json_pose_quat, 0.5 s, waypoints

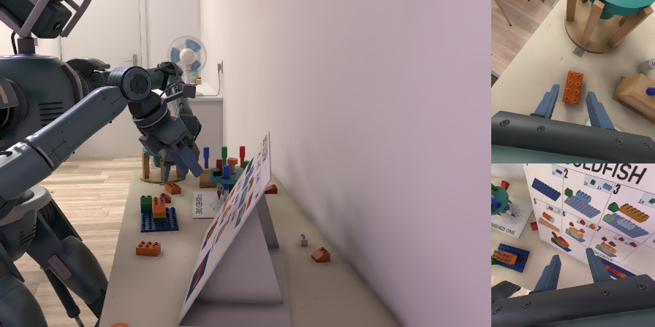R 485 -131 226, 36 46 -82, 79 -62 0, 45. L 245 365 54, -35 37 -86, 73 68 0, 48. Base. Camera 831 -1032 473, -24 94 -24, 97 25 2
{"right": {"position": [0.485, -0.131, 0.226], "rotation": [0.134, -0.857, -0.417, -0.273], "gripper": 0.045}, "left": {"position": [0.245, 0.365, 0.054], "rotation": [0.244, -0.385, -0.884, -0.105], "gripper": 0.048}, "base": [0.000, 0.000, 0.000]}

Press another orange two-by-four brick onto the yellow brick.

{"right": {"rotation": [0.133, -0.858, -0.414, -0.273]}, "left": {"position": [0.239, 0.372, 0.018], "rotation": [0.243, -0.385, -0.884, -0.105]}}
